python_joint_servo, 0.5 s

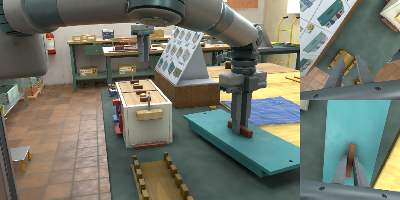R joints 97 57 -114 88 -85 72 -63, 632 -458 69, 0 0 -100, 100 3 0, 17. L joints 108 42 -109 109 -80 79 11, 575 215 187, 0 0 -100, -81 -59 0, 33. Torso joints 756. Base. Camera 131 -1086 393, 32 90 -29, 94 -35 -3
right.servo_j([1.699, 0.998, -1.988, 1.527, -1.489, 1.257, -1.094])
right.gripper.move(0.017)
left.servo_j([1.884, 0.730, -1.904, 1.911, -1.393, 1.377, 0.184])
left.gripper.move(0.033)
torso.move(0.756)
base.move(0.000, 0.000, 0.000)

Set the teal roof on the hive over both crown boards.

right.servo_j([1.897, 1.029, -1.949, 1.708, -1.424, 1.448, -0.931])
right.gripper.move(0.000)
left.servo_j([1.894, 0.729, -1.914, 1.911, -1.387, 1.372, 0.182])
torso.move(0.754)
